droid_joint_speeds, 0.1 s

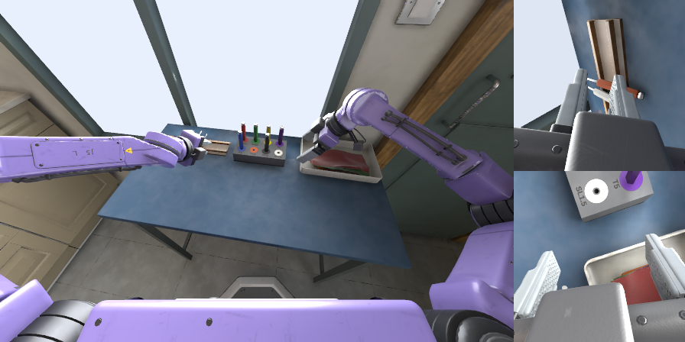R joints 89 57 102 104 -55 -86 -1, 545 -163 109, 23 44 -87, 94 -32 9, 93. L joints 144 50 34 126 -114 -43 -17, 559 182 99, 74 -19 -65, -52 45 -72, 26. Torso joints 608. Base. Head 0 52. Camera 125 0 517, 62 0 -79, 0 -100 0

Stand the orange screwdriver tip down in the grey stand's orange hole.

[-0.02, 0.01, 0.00, 0.01, -0.02, 0.02, -0.01, 0.01, -0.04, 0.14, -0.08, 0.01, -0.27, 0.10, -0.61, 0.72, 0.008, 0.000, 0.000, 0.00, 0.00, 0.00]
